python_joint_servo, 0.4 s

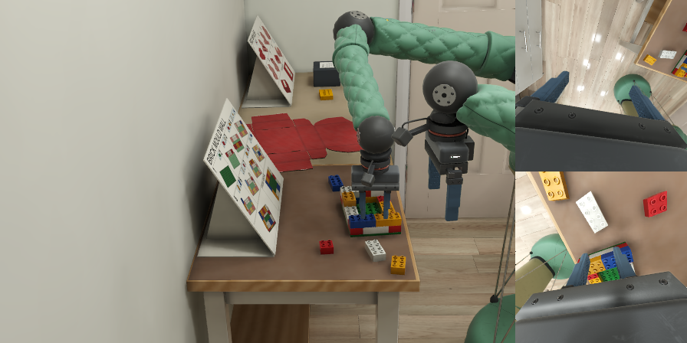R joints 105 4 -104 100 -77 76 10, 620 248 79, 0 -1 -100, 99 -13 0, 43. L joints 120 86 -92 111 -78 115 -153, 562 613 311, 0 0 -100, 0 -100 0, 110. Torso joints 486. Camera 870 1673 894, 2 -90 -43, -100 1 -6
right.servo_j([1.836, 0.068, -1.807, 1.741, -1.348, 1.320, 0.177])
right.gripper.move(0.043)
left.servo_j([2.088, 1.503, -1.608, 1.932, -1.364, 2.000, -2.668])
left.gripper.move(0.110)
torso.move(0.486)

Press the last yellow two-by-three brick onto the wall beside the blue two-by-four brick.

right.servo_j([1.828, -0.121, -1.798, 1.591, -1.316, 1.310, 0.312])
left.servo_j([2.089, 1.500, -1.607, 1.932, -1.363, 2.002, -2.666])
torso.move(0.485)
